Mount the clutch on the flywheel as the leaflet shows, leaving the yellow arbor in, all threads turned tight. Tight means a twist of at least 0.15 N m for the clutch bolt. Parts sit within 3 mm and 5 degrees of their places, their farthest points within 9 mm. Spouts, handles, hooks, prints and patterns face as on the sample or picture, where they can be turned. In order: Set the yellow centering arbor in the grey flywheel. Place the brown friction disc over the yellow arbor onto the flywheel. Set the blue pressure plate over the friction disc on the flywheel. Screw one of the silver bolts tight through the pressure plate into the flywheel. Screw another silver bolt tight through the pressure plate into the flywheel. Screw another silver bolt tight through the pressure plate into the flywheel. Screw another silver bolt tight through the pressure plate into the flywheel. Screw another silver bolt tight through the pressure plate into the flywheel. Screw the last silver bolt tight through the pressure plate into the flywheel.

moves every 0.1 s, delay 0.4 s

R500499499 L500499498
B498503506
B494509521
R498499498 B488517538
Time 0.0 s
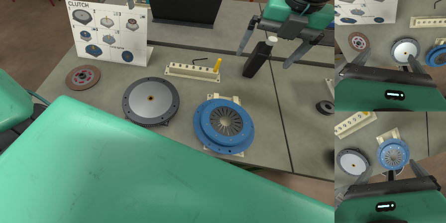C562 R563566326501600500592499460110e636522268 L457557383500600501592500460110e389492319

B484522550
L494500499 B483524555
B485522549
B490516535
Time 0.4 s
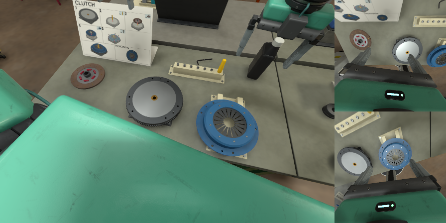C562 R563566326500600500592500460110e634522268 L457557383499600501592501460110e387492319

B495507517
hold
hold
hold
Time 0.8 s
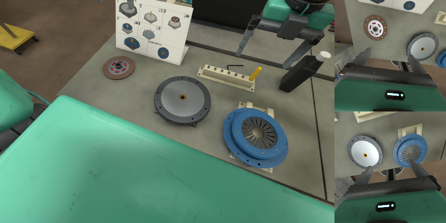C562 R564565326502600500592498460110e638522268 L458558383501600501592499460110e391492320

hold
hold
hold
hold
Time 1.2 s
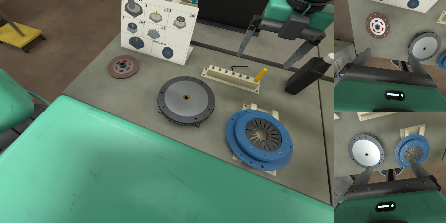C562 R563566326501600500592499460110e635522268 L457557383500600501592500460110e388492320

hold
hold
hold
hold
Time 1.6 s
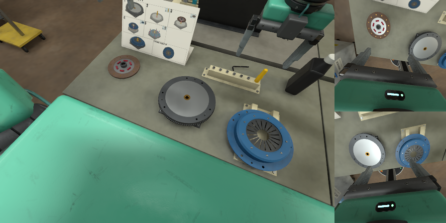C562 R563566326501600500592499460110e637522268 L457558383500600501592500460110e389492320

L497498499500499500500
L494498499500498499500
L491497500501497499500e496500496
L487497500501496499500e495499494
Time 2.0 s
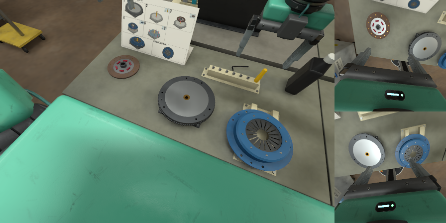C562 R563566326501600500592499460110e636522268 L457558383500600501592500460110e389492320

L484496500501494498500e492500492
L481496500501493497500e489502491
L478497500501493497500e488503489
L475498500501492497500e487504488
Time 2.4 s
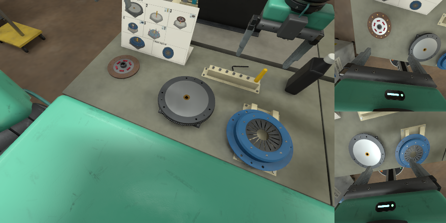C562 R563566326501600500592499460110e636522268 L453557383502600501594499465110e386493317

L473498500500491496500e485506487
L471499499500491496500e483508486
L470501498500491495500e482510485
L468503498501490495500e481512484
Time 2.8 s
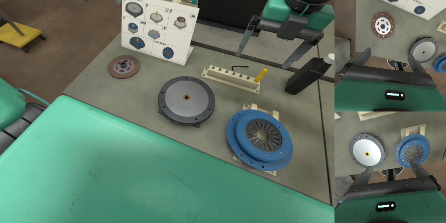C562 R563566326501600500592499460110e636522268 L444556384506600503597494475110e380494311

L467505497500490495500e481514484
L466509497500491495500e481516485
L466512497500492496500e481519486
L467516497500493496500e482523488
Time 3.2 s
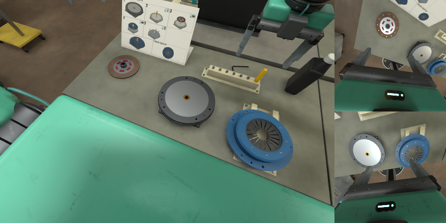C562 R563566326501600500592499460110e636522268 L430557384514599505599487489110e371499304

L469520496499493496500e482526489
L471523496499494496500e483529492
L475527496499496497500e485530494
L480530496498497497500e487532497
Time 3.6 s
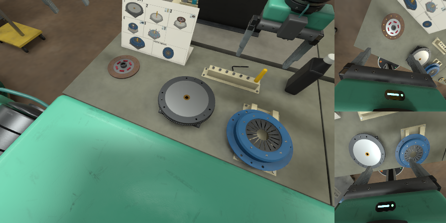C562 R563566326501600500592499460110e637522268 L415563384521598506598479502110e362508296

L485532497498498497500e489534501
L491534498498500497500e491536504
L497535499498501498500e494536508
L503534501497502498500e497535512
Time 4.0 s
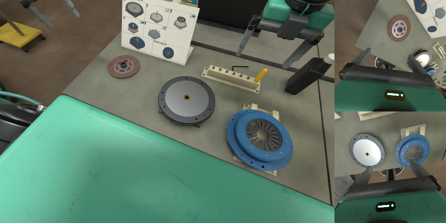C562 R563566326501600500592499460110e637522268 L404575383527596506596473509110e355522292

L509533502497503499500e499536514
L513532502498504499500e501535516
L518529503499506499500e504530519
L521526505499507500500e507524521
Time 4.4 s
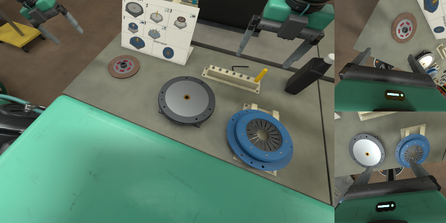C562 R563566326501600500592499460110e637522268 L402591383531595502595469509110e352536295

L523524506499507502500
L525521506499507502500
Re499500501 L526517507500508502500e513516524
L525514507501508503500e513511525
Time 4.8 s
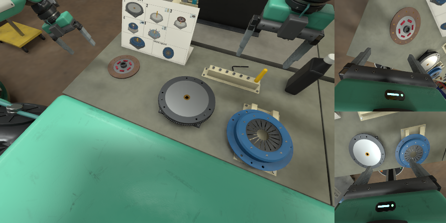C562 R563566326501600500592499460110e637522268 L409605385532595497595468502110e353549302

L527510509502509504500e515508527
L526508508502509505500e516504527
L523505508502508505500e515501523
L521502508502508505500e516500523
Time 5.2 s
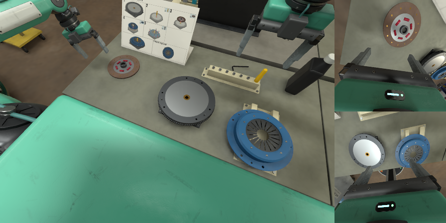C562 R563566326501600500592499460110e637522268 L419613389528596493595471492110e358556311

L518501508503507506500e516498522
L516499508503507506500e515494520
L514497507503506505500e514492518
L512495507503505505500e513492516
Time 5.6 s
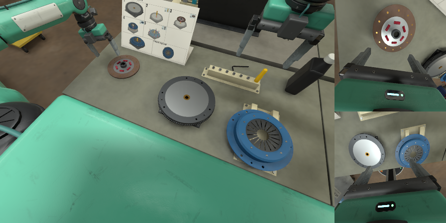C562 R563566326501600500592499460110e637522268 L430616393520598492595479478110e364556321

L510495507503505505500e512493515
Re500502501 L509495506503505505500e512492513
L507495505503504505500e511492511
L506494505502503504500e509494509
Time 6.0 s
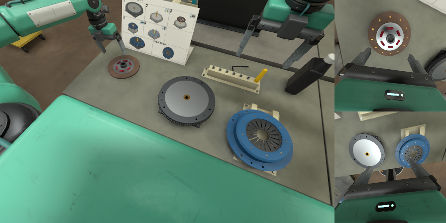C562 R563566326501600500592499460110e636522268 L436616397511599495594488469110e370553328

L505495503502503503500e508493507
L503496502502502503500
L502495502501501502500
L502496501501501501500
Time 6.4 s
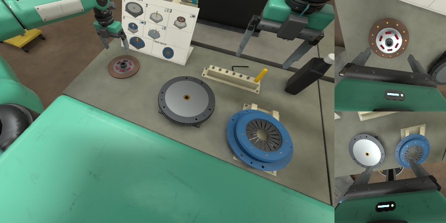C562 R563566326501600500592499460110e636522268 L439614400503600498593496463110e374550333

hold
hold
hold
hold
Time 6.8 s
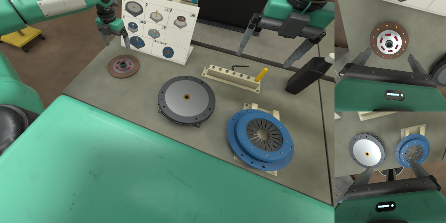C562 R563565326501600500592499460110e636522268 L440612401500600500592500460110e375548334

hold
L500498497
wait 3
R502500500 L501501499500500500460
R504502501 L501506499500500500460
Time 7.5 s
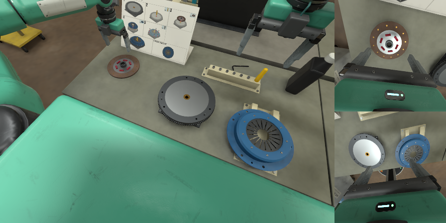C562 R563565326501600500592499460110e636522268 L440612401500600500592500460110e375548334

R509507505 L500514499500500500460
R515513510 L500521499500500500468
R522520516 L501525499
R528524521500500500460e507515499 L501526499
R532527523501500500460e506515499 L500526498
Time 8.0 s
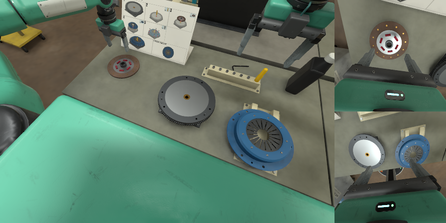C562 R564566327501600500592499460110e637523268 L440614401500600500592500460069e375549334

R533528524501500500460 L500525498
R532528524501500500466 L500520498
R533528524 L501513499
R533528524 L501506499
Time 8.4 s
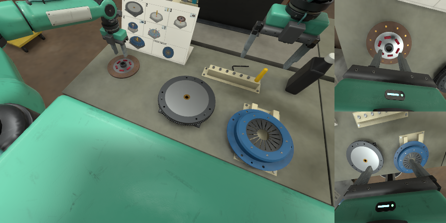C562 R575576335501600499592499460091e640530267 L440626401500600500592500460046e377552335

R533528525 L501501499
R533528524
R532528524
R529525522501500500500e494511510
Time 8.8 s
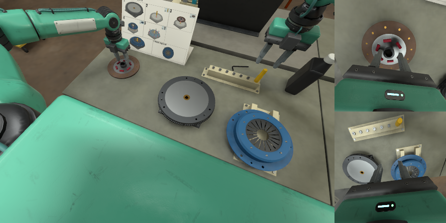C562 R589589347501600500592499460046e641538268 L440635401500600500592500460046e377554336

R525522519
R519519513
R511517508
R505518503
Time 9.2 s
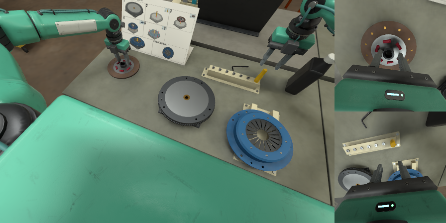C562 R603602358500600499592499460046e640544271 L440635401500600500592500460046e377554336

R502521500
R501517499
R501511499
hold
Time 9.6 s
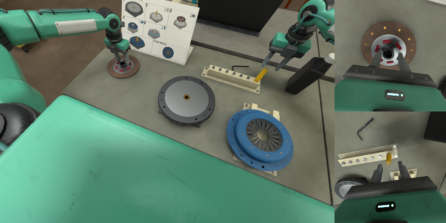C562 R610610363500600500592500460046e638548273 L440635401500600500592500460046e377554336

R500501498
hold
hold
hold
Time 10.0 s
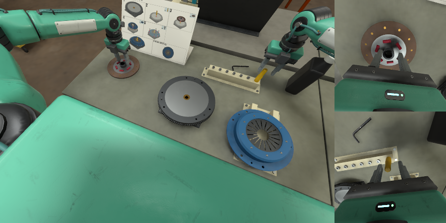C562 R610617364500600500592500460046e638551273 L440635401500600500592500460046e377554336

hold
hold
R501498498
hold
R500498498
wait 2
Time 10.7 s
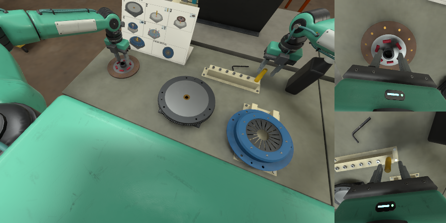C562 R610617363500600500592500460046e638551273 L440635401500600500592500460046e377554336

R500501499500500501482 L498500497
R499503499 L497502496
R496505500500500500500 L497506496
R495506500 L497508496
R497506499 L498507497e503499503
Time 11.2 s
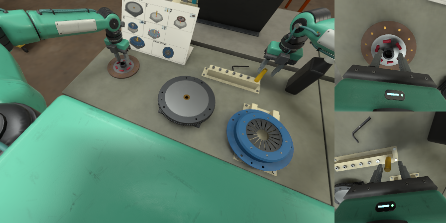C562 R610617363500600500592500460046e638551273 L440635401500600500592500460046e377554335

R499503499 L500504498
L501501499
hold
hold
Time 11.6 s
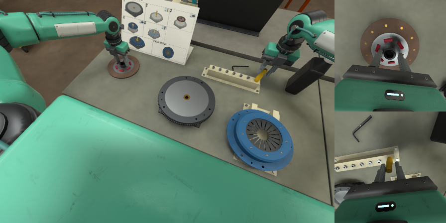C562 R609619364500600500592500460028e638552274 L438638399500600500592500460046e376554335

R500499499500500500481 L500498499500500500474
hold
hold
hold
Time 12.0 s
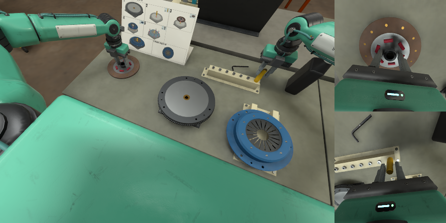C562 R608620364500600500592500460028e638553274 L438639399500600500592500460046e377555335

hold
R501498499
R501497499
R500491498
R500483498
R501474499
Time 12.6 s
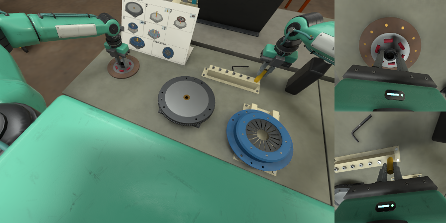C562 R608620364500600500592500460018e637553274 L438639399500600500592500460035e377554335

R500469499
R498473497
R494480497
R486490495
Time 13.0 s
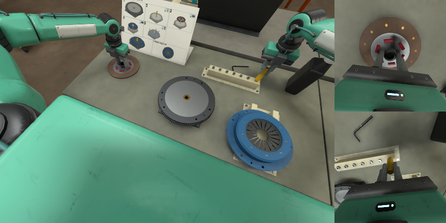C562 R608615364500600500592500460018e638550274 L438639399500600500592500460035e377554335

R477496492
R466498489
R458499487
R453499486
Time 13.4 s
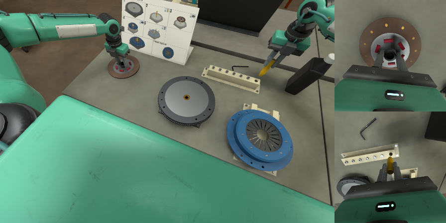C562 R606605363500600500592500460018e638546274 L438639399500600500592500460035e377555335

R452499485e490496511
R452499485
R451499485
R451499485
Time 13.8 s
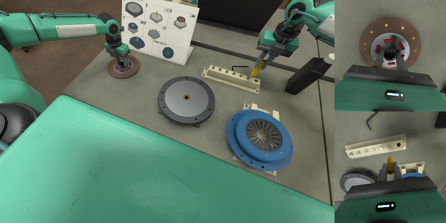C562 R590605359500600500592500460018e636545276 L438639399500600500592500460035e377555335

R452499485
R452499485
R452499485
R452499485
